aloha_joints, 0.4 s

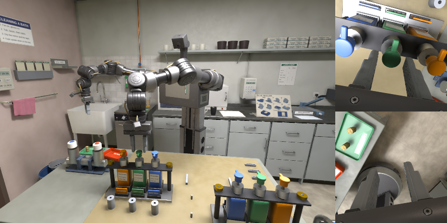R joints 113 44 -124 74 -78 21 131, 579 -469 252, 0 1 -100, -25 -97 -1, 38. L joints 104 3 -134 45 -67 40 -11, 692 205 222, 1 0 -100, 56 -83 0, 38. Torso joints 833. Base. Camera 1114 702 553, -75 -61 -25, -63 78 0
[1.815, 0.055, -2.344, 0.780, -1.165, 0.692, -0.194, 0.34, 1.979, 0.773, -2.164, 1.283, -1.363, 0.367, 2.287, 0.34, 0.833, 0.000, 0.000, 0.000]

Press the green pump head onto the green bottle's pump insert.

[1.920, 0.289, -2.046, 1.293, -1.312, 0.415, 0.008, 0.71, 1.980, 0.773, -2.164, 1.282, -1.364, 0.368, 2.287, 0.34, 0.833, 0.000, 0.000, 0.000]
